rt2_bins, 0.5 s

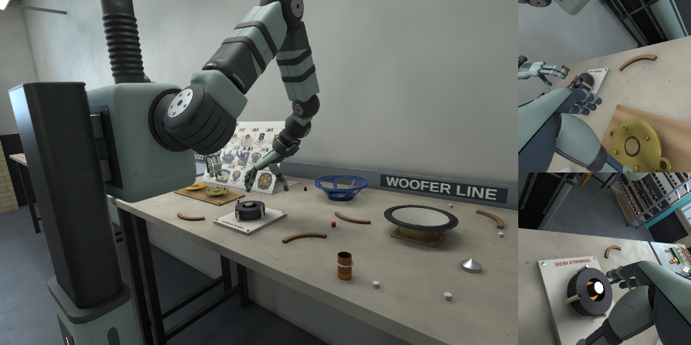R 352 -105 104, -1 -1 -100, -47 88 -1, 81, tips 14 -18 99, 17 93 102, 3 97 101, -11 97 99. L 417 233 97, -7 -3 -100, 47 88 -6, 81, tips 13 15 100, 18 -95 100, 3 -96 101, -10 -98 98. Base. Camera -250 -655 351, 70 67 -23, 68 -73 -7

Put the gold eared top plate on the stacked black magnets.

0 148 77 155 130 126 59 0 128 128 128 128 128 128 128 128 128 128 128 128 129 122 107 126 131 79 0 128 128 128 128 128 128 128 128 128 128 128 128 128 128 128
